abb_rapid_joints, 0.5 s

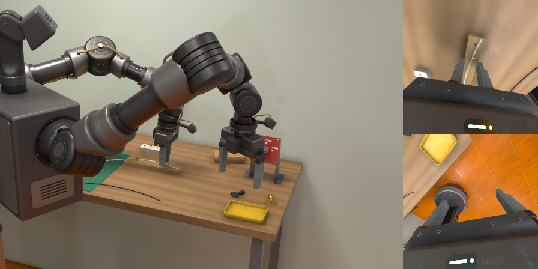R joints -24 137 21 114 -61 33 141, 438 -436 216, 0 0 -100, 0 -100 0, 110. L joints 105 -8 -124 66 -67 28 -80, 586 34 41, -3 7 -100, -89 -45 -1, 29. Torso joints 635. Base. Camera -545 -1274 860, 65 65 -38, 72 -69 5
T_ROB_R: MoveAbsJ [-23.5,136.6,20.6,114.0,-60.7,33.1,141.3], vmax, fine, tool0;
T_ROB_R: g_MoveTo 110.0;
T_ROB_L: MoveAbsJ [104.7,-7.5,-123.6,65.9,-67.5,27.9,-79.5], vmax, fine, tool0;
T_ROB_L: g_MoveTo 28.5;
Set_torso [635.1];
Set_base [0.0,0.0,0.0];

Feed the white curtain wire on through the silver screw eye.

T_ROB_R: MoveAbsJ [-23.6,136.6,20.6,114.0,-60.7,33.1,141.3], vmax, fine, tool0;
T_ROB_L: MoveAbsJ [112.1,0.4,-116.0,79.7,-69.5,26.4,-74.2], vmax, fine, tool0;
T_ROB_L: g_MoveTo 48.1;
